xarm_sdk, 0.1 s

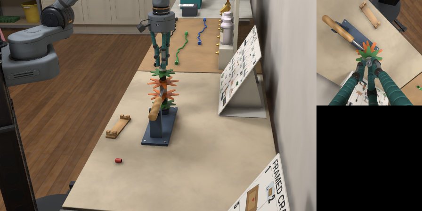R 540 -162 230, -1 1 -100, -79 61 1, 21. Base. Camera 43 -1511 792, 29 84 -46, 94 -35 -4
arm.set_servo_cartesian([539.8, -162.4, 230.2, 179.3, 0.1, -127.4])
arm.set_gripper_position(139)
base.move(0.0, 0.0, 0.0)

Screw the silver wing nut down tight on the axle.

arm.set_servo_cartesian([539.9, -162.2, 230.5, 179.7, -0.2, -154.3])
arm.set_gripper_position(90)
base.move(0.0, -0.1, 0.0)
